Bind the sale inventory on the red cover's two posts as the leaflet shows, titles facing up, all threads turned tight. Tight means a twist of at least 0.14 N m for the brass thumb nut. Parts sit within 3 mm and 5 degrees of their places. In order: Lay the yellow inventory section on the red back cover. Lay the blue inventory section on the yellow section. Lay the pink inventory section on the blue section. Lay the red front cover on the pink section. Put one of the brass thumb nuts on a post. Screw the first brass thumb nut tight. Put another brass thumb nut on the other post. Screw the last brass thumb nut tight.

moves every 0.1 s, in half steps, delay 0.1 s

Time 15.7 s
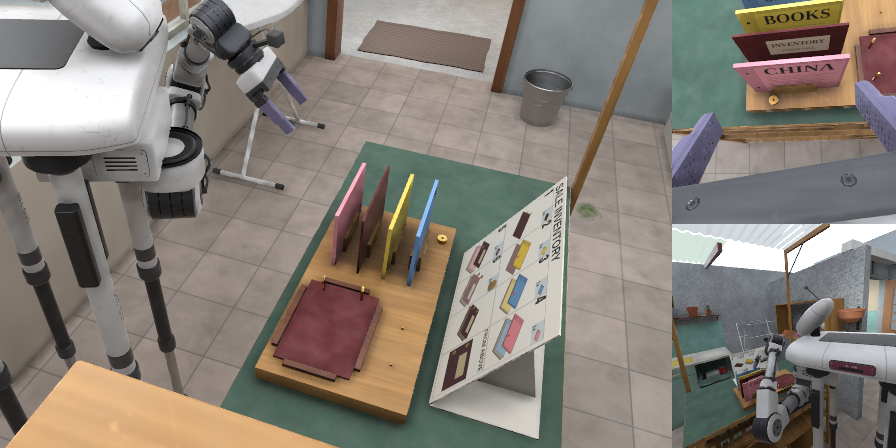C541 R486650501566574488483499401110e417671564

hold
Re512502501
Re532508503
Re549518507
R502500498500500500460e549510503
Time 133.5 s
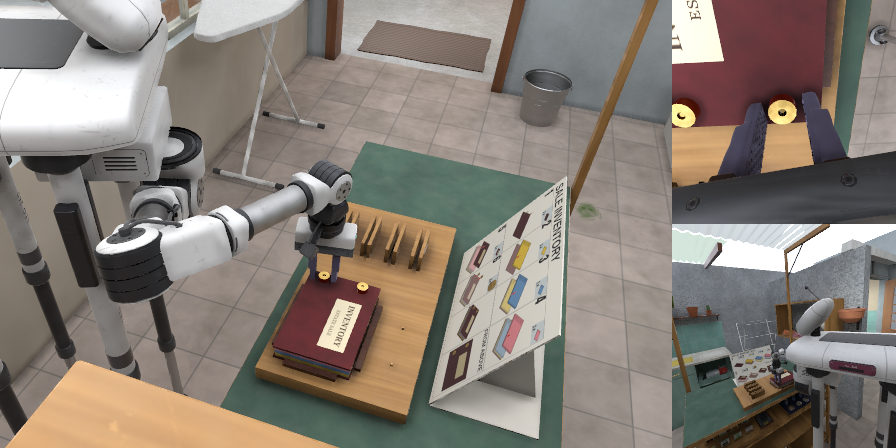C541 R504713452501600500400501503031e436649390

R500500500500374500500e515556486
R500500500500374500500
R500500500498374500500
R500500500498376500500
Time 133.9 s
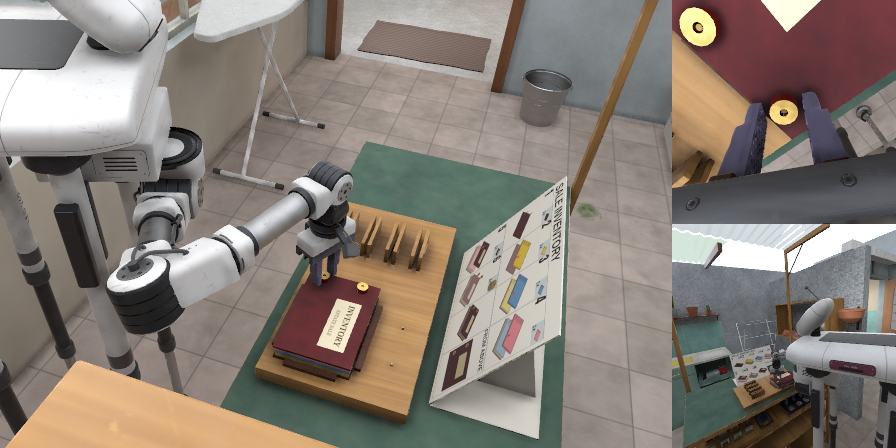C541 R504713452501600501435501424031e439661387

R500500500500376500500
R500500500500376500500e502512498
R500500498500374500500
R500500498500374500500e498492502
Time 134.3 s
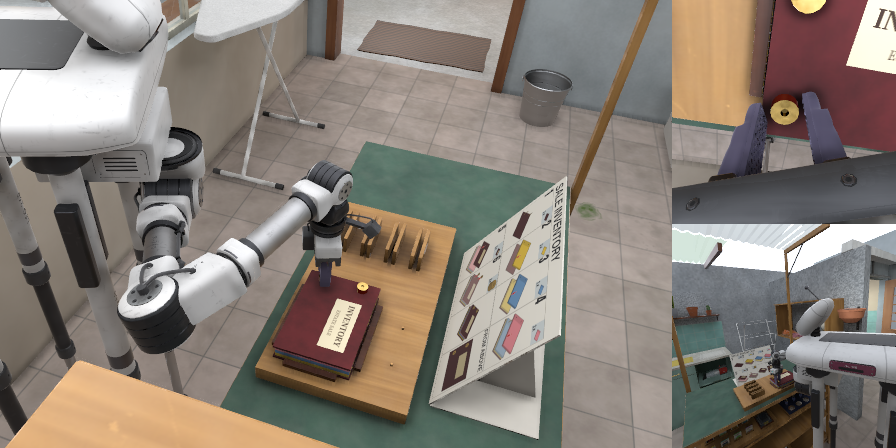C541 R504713452501600501519500402031e442668387

R500500500500374500500e500502500
R500500500500376500500e498494500
R500500502500376500500e500498500
R500500500500376500500e500500500
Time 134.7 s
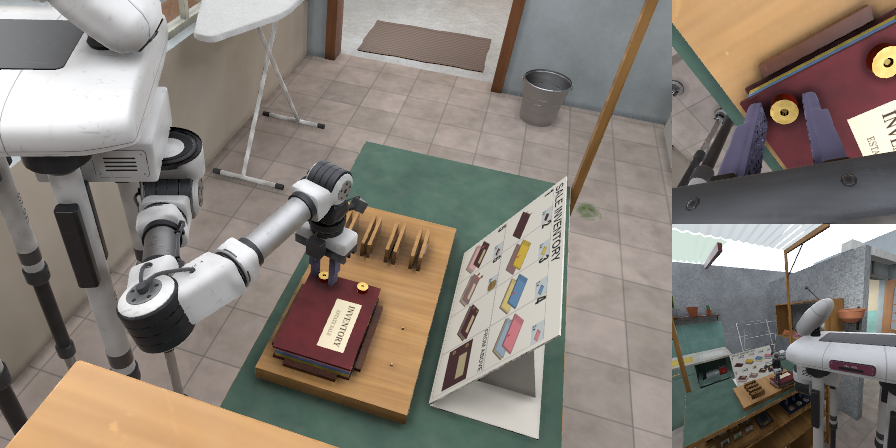C541 R504713452501600500589499454031e442668387

R500500500500374500500e500500500
R500500500500374500500
R500500500500374500500e500500500
R500500500500376500500e500496502
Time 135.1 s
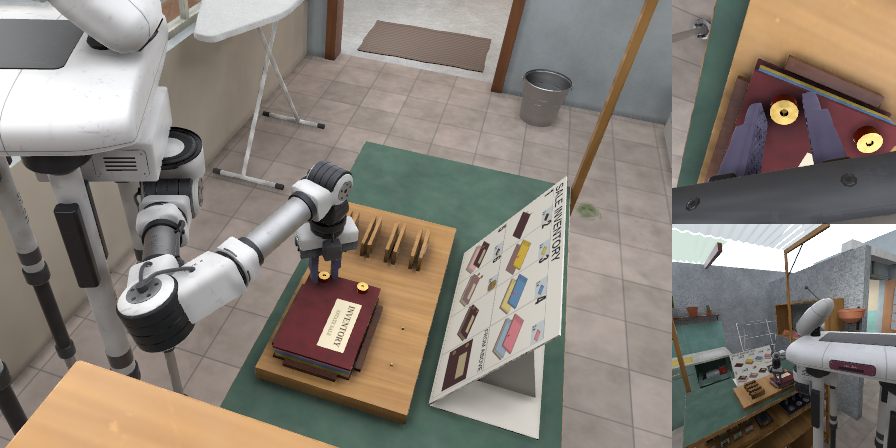C541 R504713452501600500591499541031e442668386

R500500498500376500500e498492502
R500500500500374500500e498496500
R500500500500374500500
R500500500498384500485
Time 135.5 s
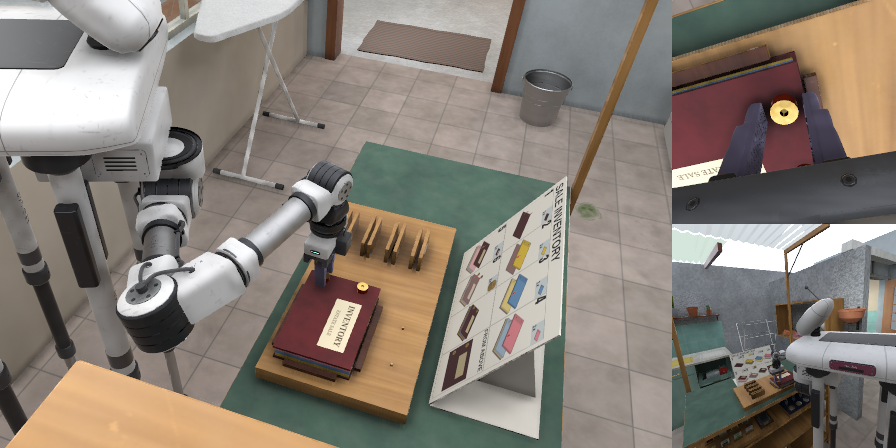C541 R504713452501600501525499597031e441667386

R500500500500426500500
R500500500500470500500
hold
hold
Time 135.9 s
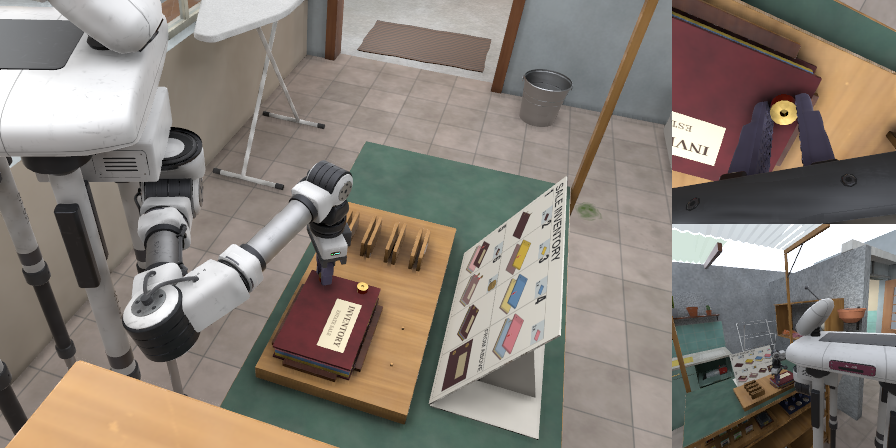C541 R504713452501600501470500595020e443672386

hold
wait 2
R500500500500550500500
R500500500500600500500
R500500500500624500500
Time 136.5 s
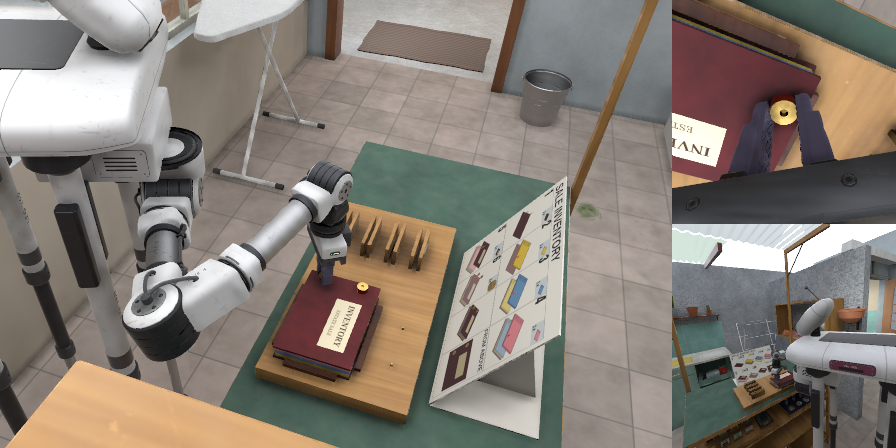C541 R504713452501600501482500598020e443671386

R500500500500624500500
R500500500500624500500e483444508
R500500500500626500500
R500500500500626500500
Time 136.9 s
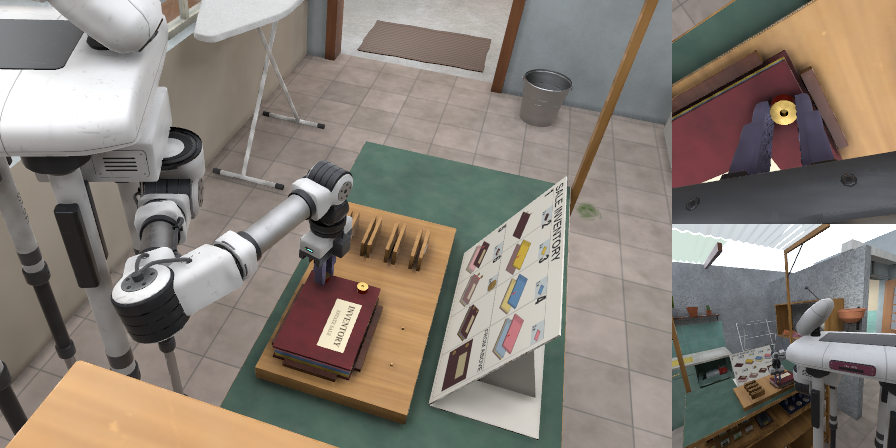C541 R504713452501600500565499576020e440661387

R500500500500626500500
R500500500500624500500
R500500500500624500500e494482505
R500500500500626500500e500504498
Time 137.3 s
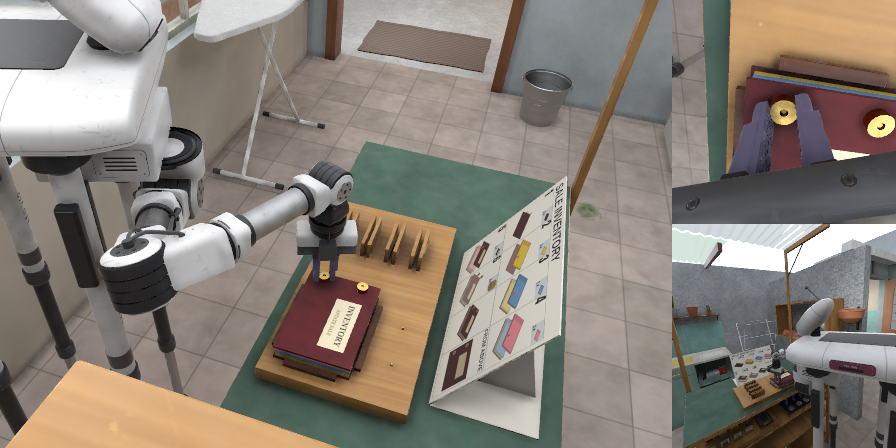C541 R504713452501600500600499497020e437650390

R500500500500626500500e502506498
R500500500500626500500e500500500
R500500500500624500500e498498500
R500500500500624500500e500504498
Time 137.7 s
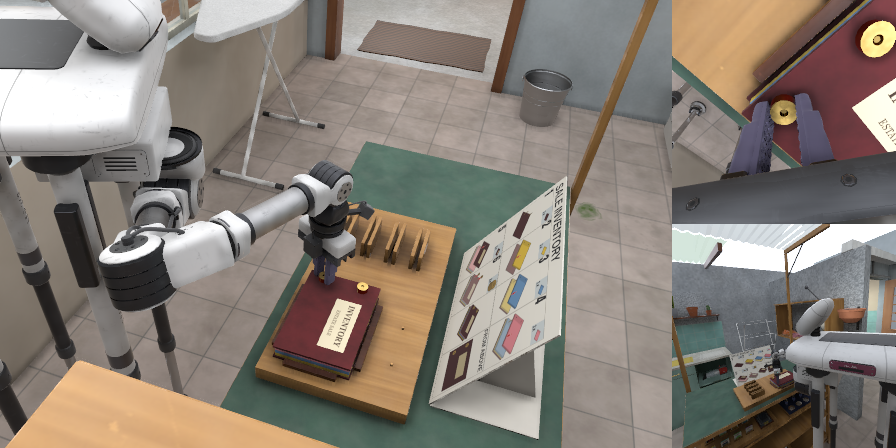C541 R504713452501600500559500420020e437651390

R498500500500626500500e498498500
R498500500500626500500e500502498
R498500500500626500500e498496502
R500500500500624500500e502506498
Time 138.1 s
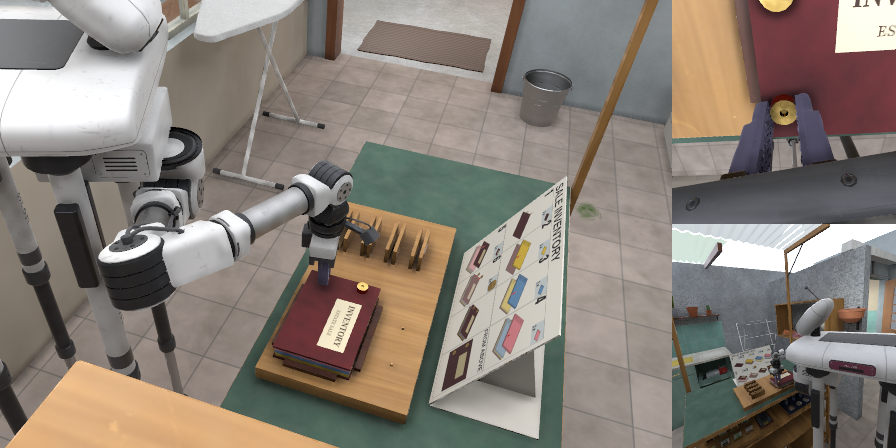C541 R504713452501600500474501403020e437651390

R500500500500624500500e498496500
R500498500500626500500e502504498
R498498500500626500500
R500498500500626500500e498494502
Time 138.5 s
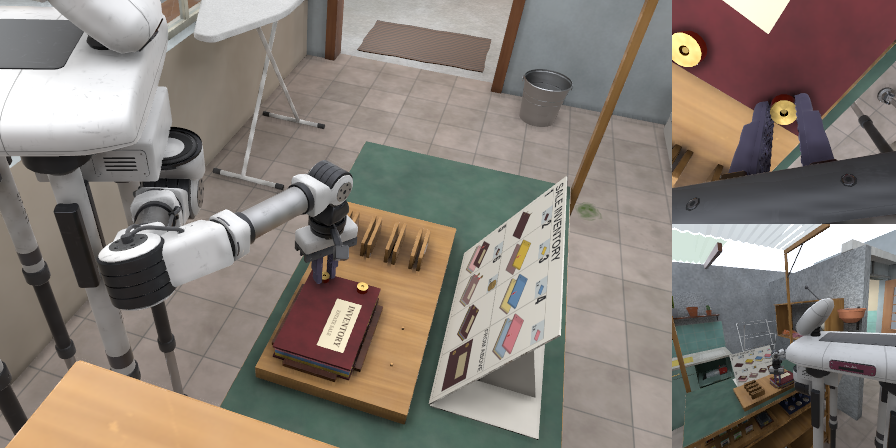C541 R504713452501600500408501460020e437651390

R500498500500616500511e498494502
R500498500500576500500
hold
hold
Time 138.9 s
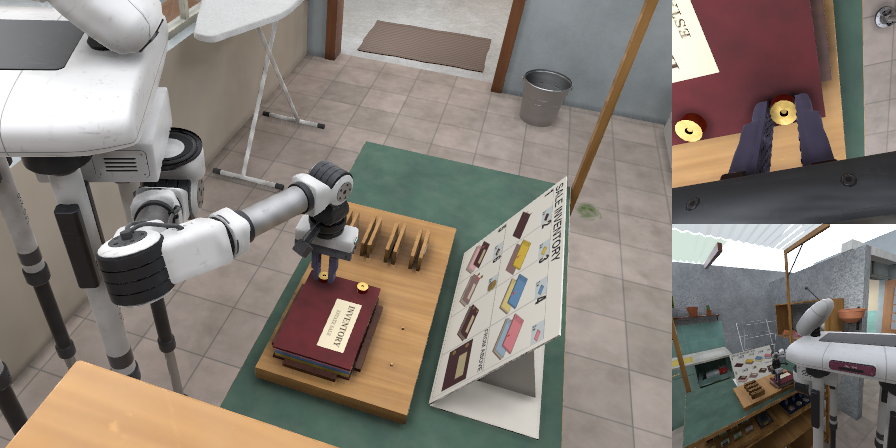C541 R504713452501600500406501534020e436648391

hold
hold
hold
hold
R500500500500450500500
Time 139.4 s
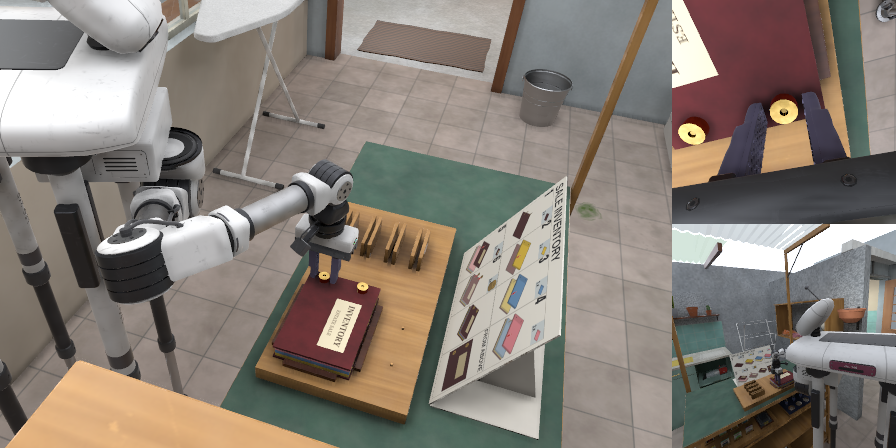C541 R504713452501600500407501536031e436648391

R500500500500400500500
R500502500500376500500e514560482
R500502500500376500500
R500500500500376500500
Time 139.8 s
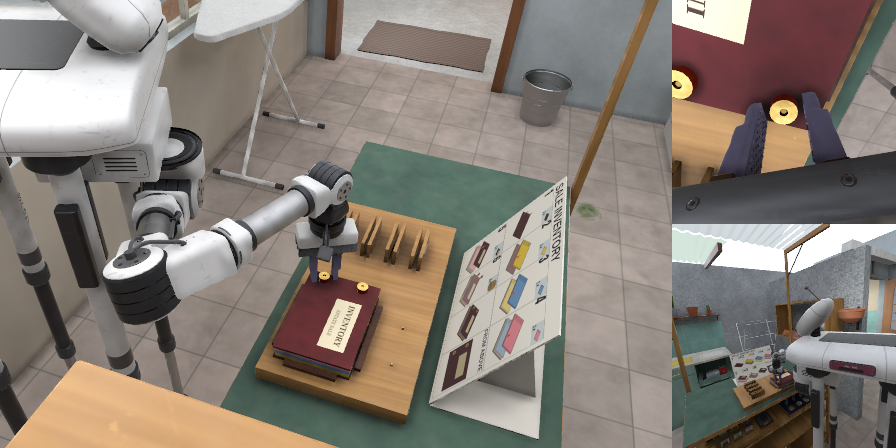C541 R504713452501600500405501470031e438655389

R500498500500376500500
R500500500500374500500
R500502500498374500500
R500500500498374500500e506508499
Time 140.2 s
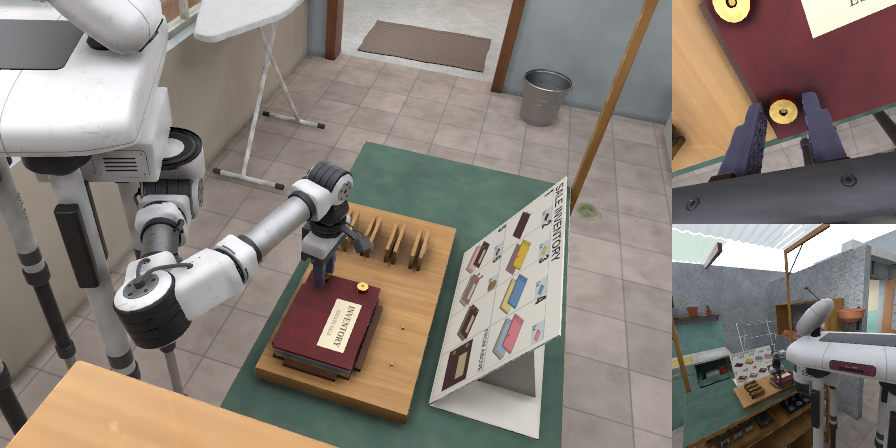C541 R504713452501600501464501407031e441666387

R500500500500376500500
R500500500500376500500e496490500
R500500500500374500500
R500500500500374500500e498490502
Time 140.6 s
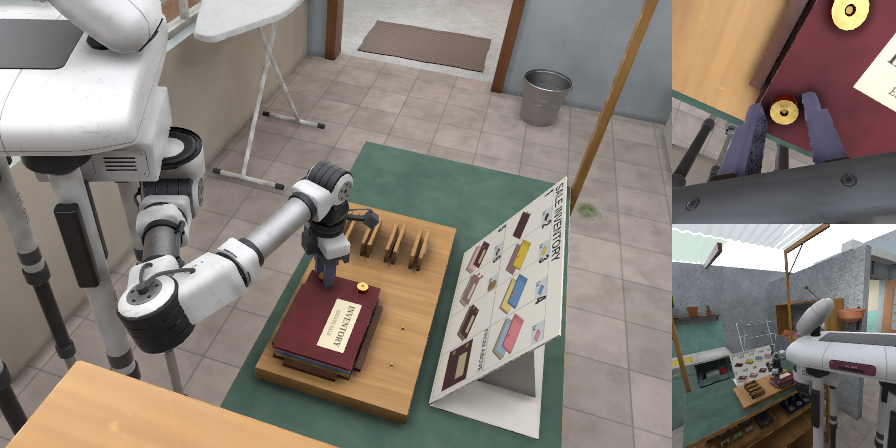C541 R504713452501600500550500414031e442668386

R500500500500376500500e500498502
R500500498500376500500e496494500
R500500500500374500500e500502500
R500500500500374500500
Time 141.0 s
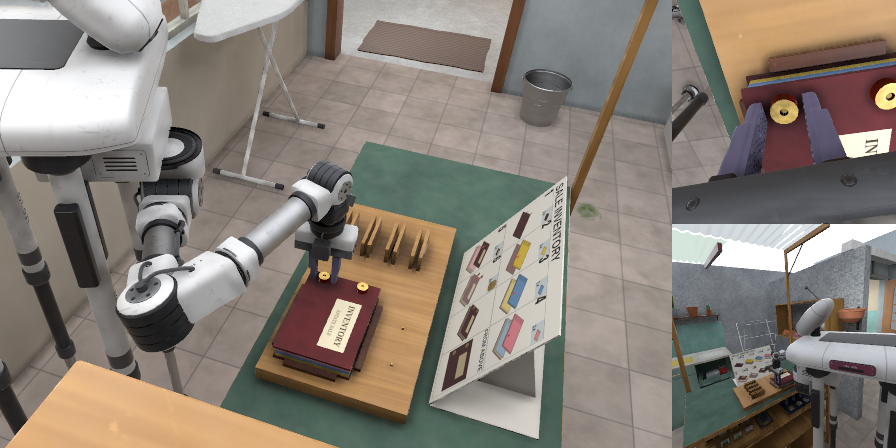C541 R504713452501600500599499486031e441667387

R500500500500374500500e502500502
R500500500500376500500e498496500
R500500500500376500500e498494500
R500500500500374500500e502500502
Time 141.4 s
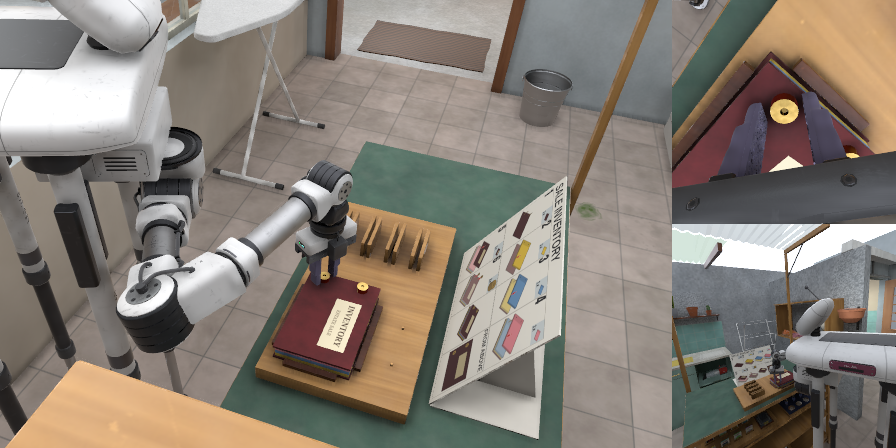C541 R504713452501600501573499568031e441668386

R500500500498374500500e502500500
R500500500498376500500e500494500
R500500500500384500481
R500500500500424500500
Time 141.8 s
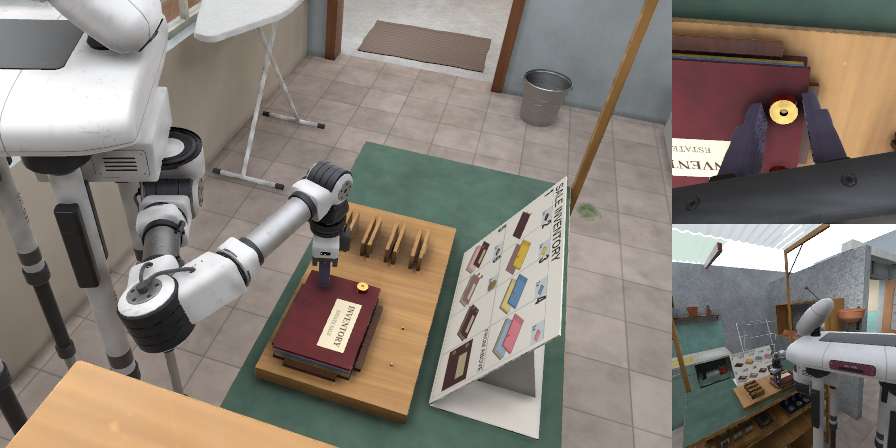C541 R504713452501600500492500600031e442668387

hold
hold
hold
hold
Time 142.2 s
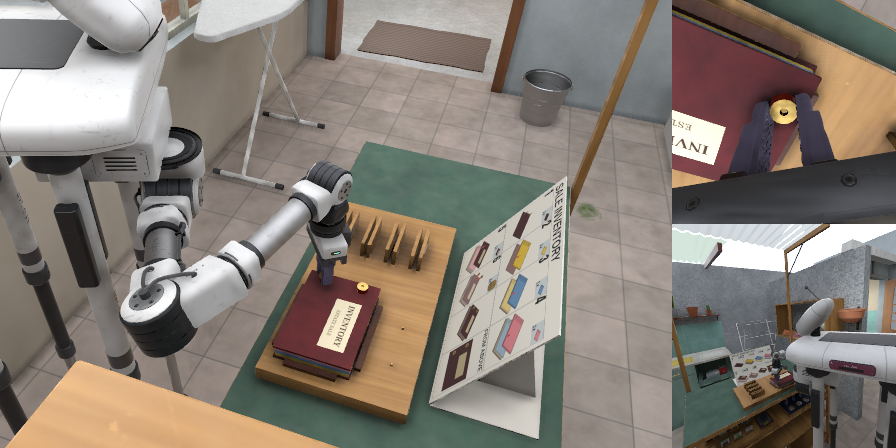C541 R504713452502600500470500595020e442670386

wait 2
R500500500500548500500
R500500500500596500500e488456505
R500500500500620500500
R498500500500622500500
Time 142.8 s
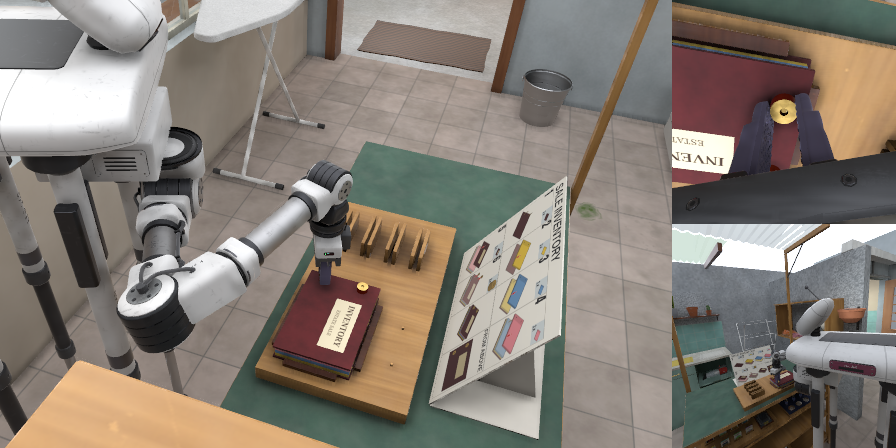C541 R504713452501600500502500600020e441666387

R498500500500622500500
R498500500500620500500
R500500500502620500500
R500500500502622500500
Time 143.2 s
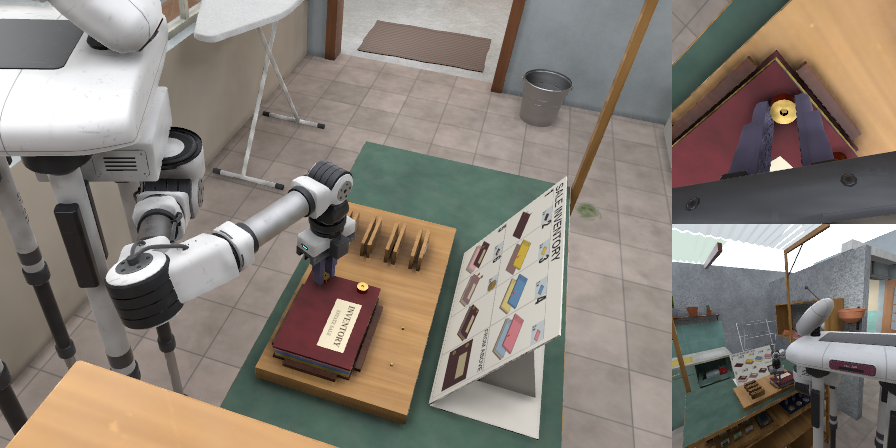C541 R504713452501600500578499563020e438656389

R500500500500622500500e495478507
R500500500500622500500e498494502
R500500500500622500500e500504498
R500500500500622500500e500498500
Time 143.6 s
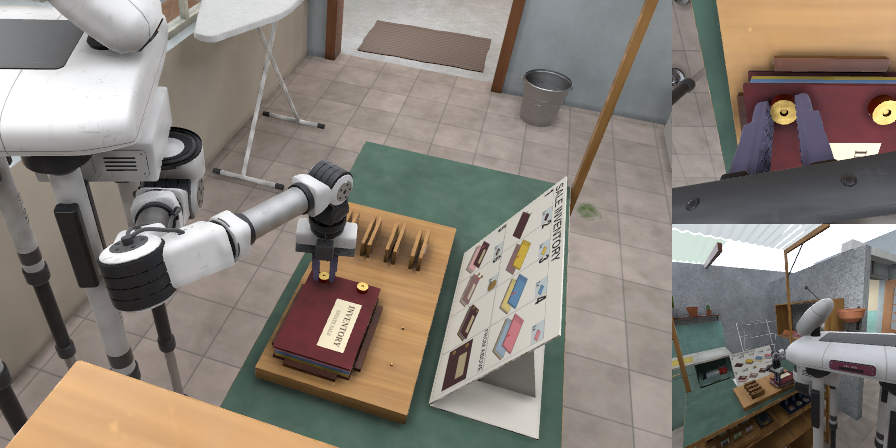C541 R504713452501600500598499481020e437651390

R500500500500622500500e502502500
R498500500500622500500e498496502
R498500500500620500500e500500500
R498500500500620500500e502506498
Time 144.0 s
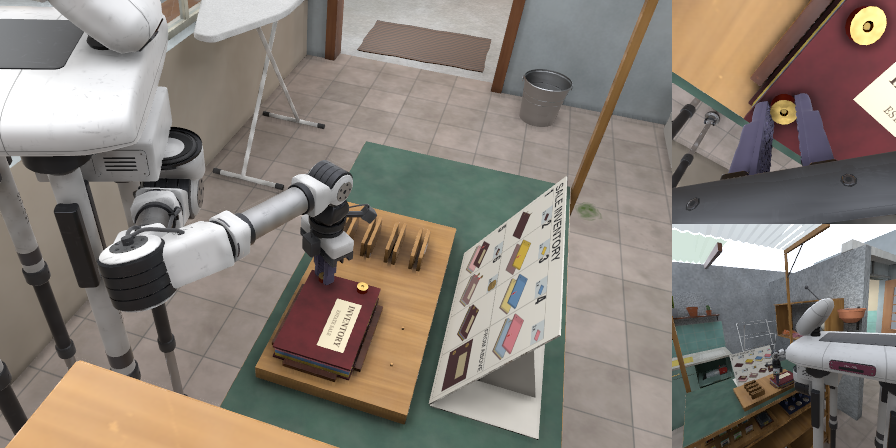C541 R504713452501600500548500412020e437650390

R498500500500622500500e502502500
R498500500500622500500e500502500
R498500500500622500500e498496500
R500500500502622500500e498500500
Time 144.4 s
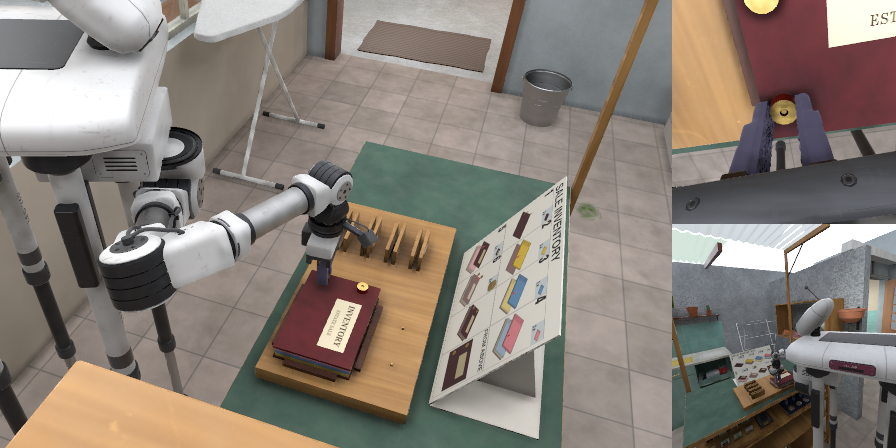C541 R504713452501600500464500407020e437651390

R500500500500624500500e500494502
R500500498500616500500e498494502
R500500498500574500500
R500500498500530500500e500502500
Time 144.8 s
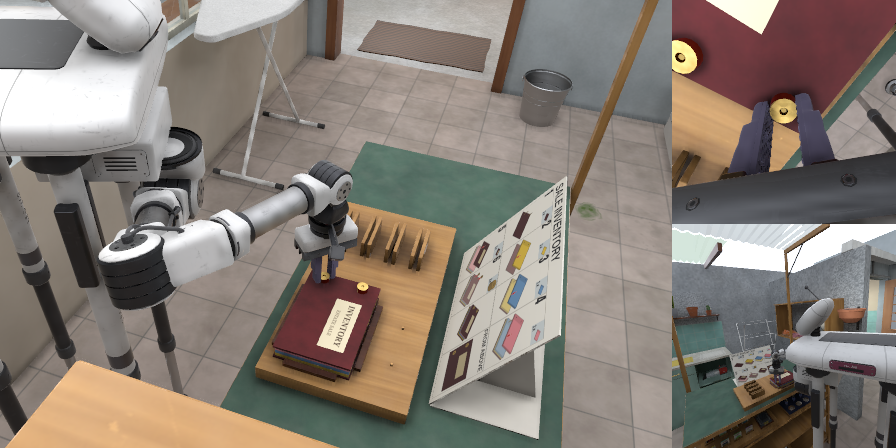C541 R504713452502600500406501466021e437650390

hold
hold
R500500500500534502500
R500500500500566502500e502502498
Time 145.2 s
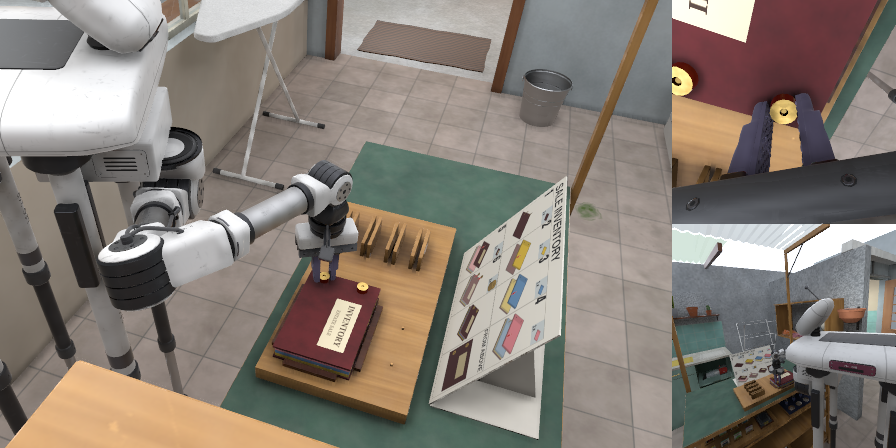C541 R504713452502600500403502478021e437650390

R500498500500582500500e500504498
R500500500500578500500
R498500500500550500500
R500500500500520500500
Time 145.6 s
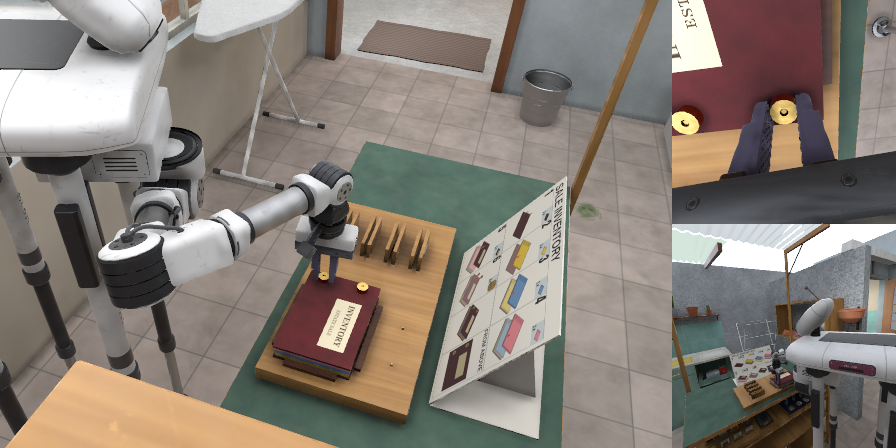C541 R504713452501600500404501528020e437649391

hold
hold
R500500500500500500530
hold
hold
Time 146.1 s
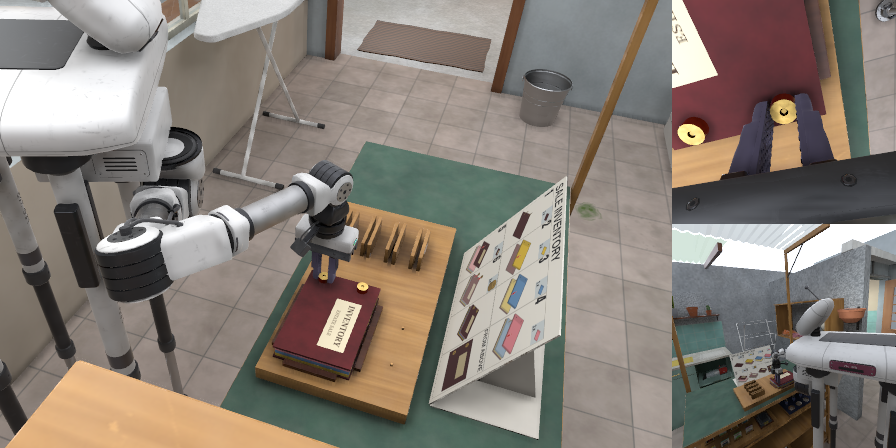C541 R504713452501600500407501536020e436648391

hold
hold
hold
hold
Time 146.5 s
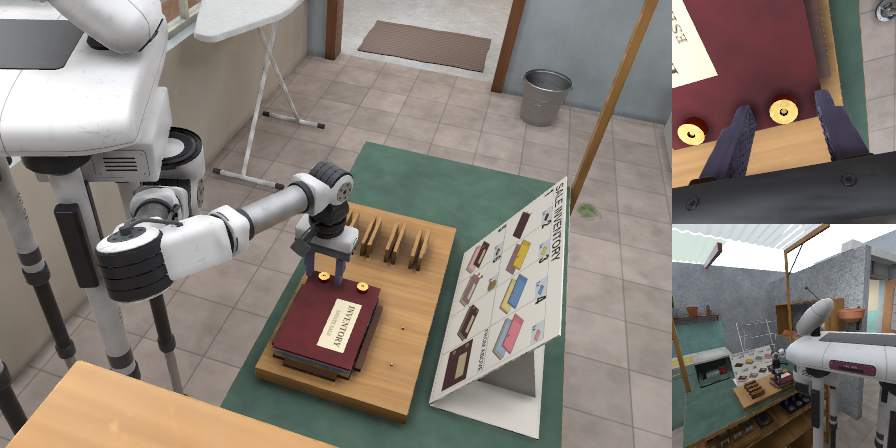C541 R504713452501600500407501536050e436648391

hold
R500498500
R498490500
R498478498
R499458494498496496500
R501440490495488490500
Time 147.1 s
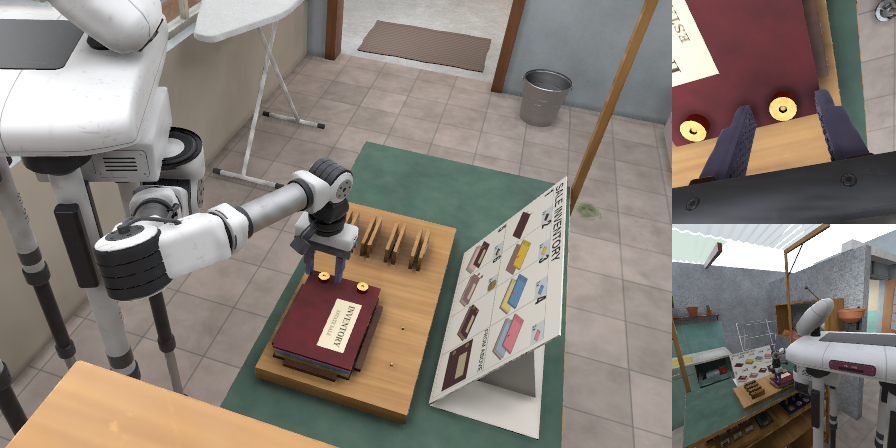C541 R504711452501600500407501536050e435647391

R500426480490476481500e460494500
R497420470485464473500
R498418464482458466500
R498422462480456466500
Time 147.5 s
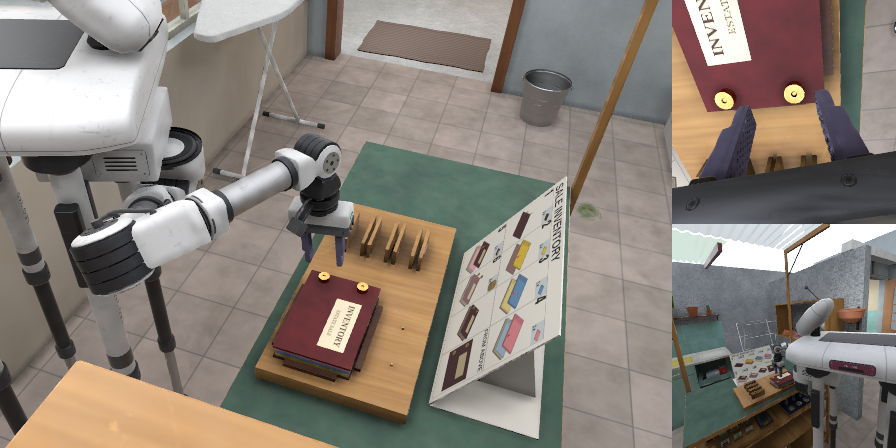C541 R503696448514599495403515521050e427645392

R499440470485464473500
R500460480490476481500
R501482492495488490500
hold
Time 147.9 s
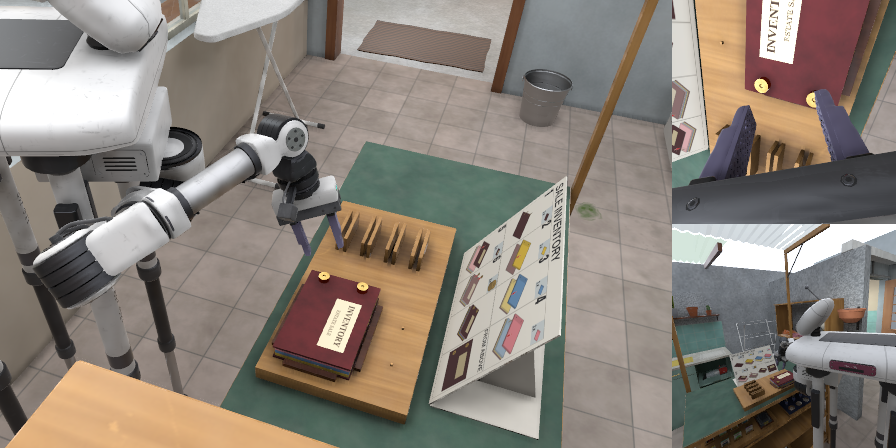C541 R503683442535593490407535494050e416651390

R500500500
hold
hold
hold
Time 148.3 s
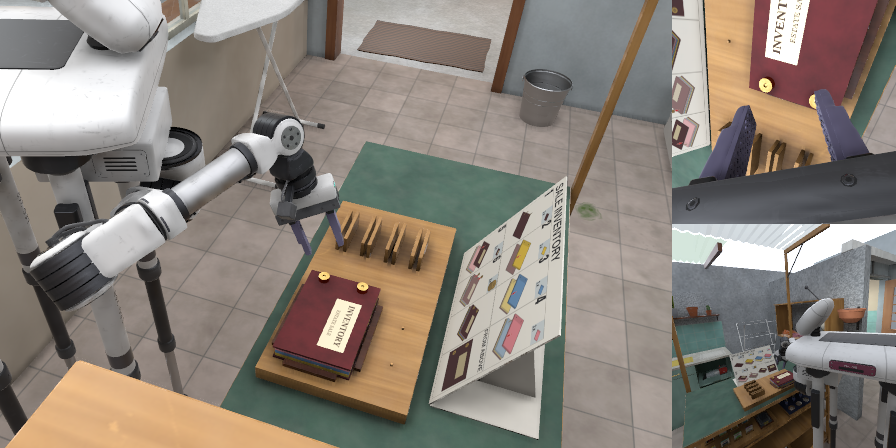C541 R503682441537592490407536492050e415651390

hold
hold
hold
hold
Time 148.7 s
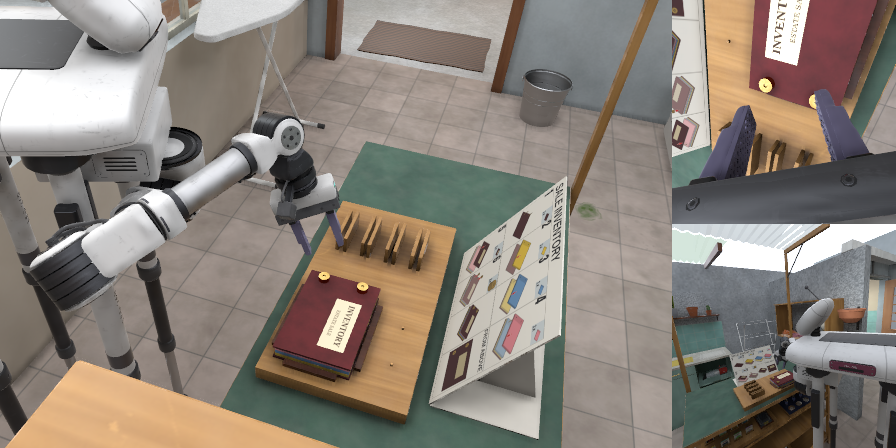C541 R503682441537592490407536492050e415651390

done
